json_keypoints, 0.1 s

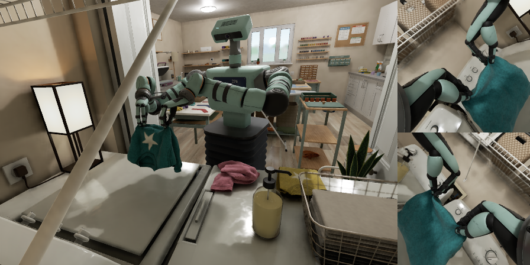R 569 -113 255, 31 23 -92, 76 52 39, 0, tips 13 33 105, 17 45 106, 4 46 105. L 544 -17 255, 38 -7 -92, -90 18 -39, 0, tips 10 -37 104, 18 -39 104, 3 -49 105. Base. Camera 1011 471 470, -75 -56 -35, -58 82 -6
{"right": {"points": [531.0, -140.6, 365.6, 560.9, -118.3, 251.1, 576.1, -107.9, 258.9], "thumb": [12.9, 33.0, 105.0], "index": [17.2, 44.8, 106.2], "middle": [3.6, 46.0, 104.8]}, "left": {"points": [497.8, -9.1, 365.6, 534.5, -15.4, 251.1, 552.6, -18.9, 258.8], "thumb": [9.5, -37.0, 104.4], "index": [18.5, -39.0, 104.5], "middle": [3.2, -48.9, 105.4]}, "base": [0.0, 0.0, 0.000]}

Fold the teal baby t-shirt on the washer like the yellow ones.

{"right": {"points": [510.7, -151.4, 363.3, 542.4, -127.9, 249.5, 557.3, -117.3, 257.6], "thumb": [15.4, 56.6, 93.9], "index": [16.1, 25.8, 97.8], "middle": [3.4, 39.5, 101.2]}, "left": {"points": [476.7, -18.7, 363.6, 514.9, -23.9, 249.5, 532.9, -27.5, 257.5], "thumb": [15.1, -58.7, 94.0], "index": [15.2, -24.7, 97.2], "middle": [3.8, -40.6, 101.4]}}
